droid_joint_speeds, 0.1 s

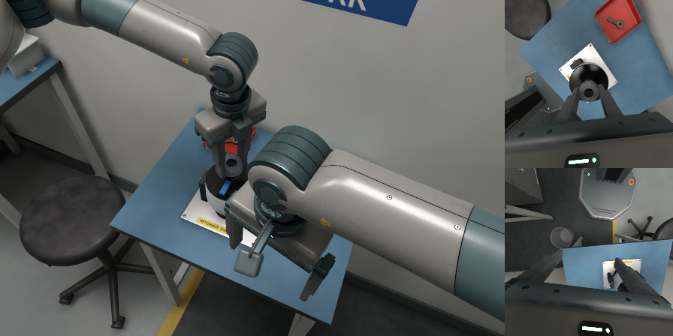R joints 112 35 -97 129 -73 83 -88, 437 -122 230, 0 0 -100, 0 100 0, 128. L joints 109 24 -108 102 -75 77 148, 586 79 180, 0 0 -100, 97 -26 0, 45. Torso joints 670. Base. Camera 240 -208 766, 50 34 -80, 60 -80 4

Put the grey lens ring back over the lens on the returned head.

[-0.02, -0.06, 0.00, -0.03, -0.02, -0.02, 0.03, 0.00, 0.00, 0.02, 0.00, 0.01, 0.00, 0.00, -0.01, 0.72, 0.000, 0.000, 0.000, 0.00]
